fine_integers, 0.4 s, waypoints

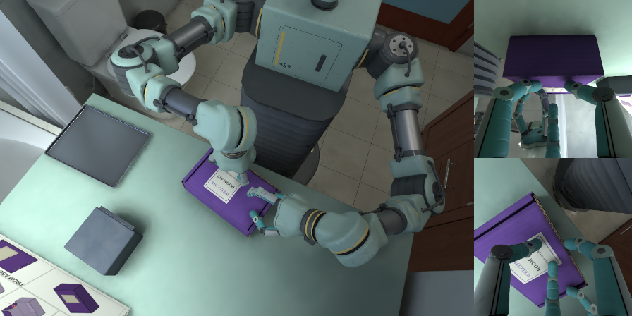R 450 -58 84, -11 3 -99, -26 96 6, 42, tips 0 -29 146, 26 15 146, -25 14 146. L 519 28 94, -18 -72 -67, 93 10 -36, 44, tips 0 29 147, 26 -15 146, -26 -15 146. Base. Camera 702 17 745, -38 -11 -92, -37 93 4
44986,-5793,8410,3996,-30118,-717,4196,0,-2882,14595,2582,1492,14643,-2463,1394,14605,51879,2753,9373,15957,20612,-10657,4369,0,2948,14689,2619,-1465,14609,-2605,-1497,14643,0,0,0

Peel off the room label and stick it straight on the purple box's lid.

45041,-5792,8620,3992,-30024,-773,4831,0,-3296,14830,2600,1497,14672,-2869,1700,14790,51964,2677,8874,15941,20730,-10717,5039,0,3947,14781,2635,-1462,14603,-2658,-1532,14678,-16,2,0
